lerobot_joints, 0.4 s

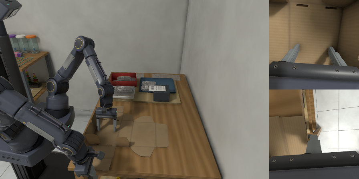R joints 11 28 0 101 -9 41 -13, 489 -261 12, 16 20 -97, 13 -97 -18, 0. L joints -13 38 9 102 -18 42 -49, 449 26 17, 3 -24 -97, -99 -12 0, 80. Torso joints 368. Base. Camera 791 -772 741, -19 85 -48, 98 22 0
{"right_j1.pos": 10.7, "right_j2.pos": 28.0, "right_j3.pos": -0.1, "right_j4.pos": 101.2, "right_j5.pos": -9.5, "right_j6.pos": 40.7, "right_j7.pos": -12.5, "right_grip.pos": 0, "left_j1.pos": -13.3, "left_j2.pos": 38.0, "left_j3.pos": 9.1, "left_j4.pos": 102.5, "left_j5.pos": -18.0, "left_j6.pos": 41.8, "left_j7.pos": -49.0, "left_grip.pos": 73, "t1.pos": 367.8, "forward.pos": 0.0, "left.pos": 0.0, "turn_left.pos": 0.0}

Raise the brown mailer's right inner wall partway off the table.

{"right_j1.pos": 8.0, "right_j2.pos": 29.1, "right_j3.pos": -0.9, "right_j4.pos": 102.6, "right_j5.pos": -10.8, "right_j6.pos": 38.5, "right_j7.pos": -9.5, "right_grip.pos": 0, "left_j1.pos": -12.9, "left_j2.pos": 39.5, "left_j3.pos": 8.6, "left_j4.pos": 103.0, "left_j5.pos": -18.5, "left_j6.pos": 39.7, "left_j7.pos": -49.2, "left_grip.pos": 73, "t1.pos": 366.2, "forward.pos": 0.0, "left.pos": 0.0, "turn_left.pos": 0.0}
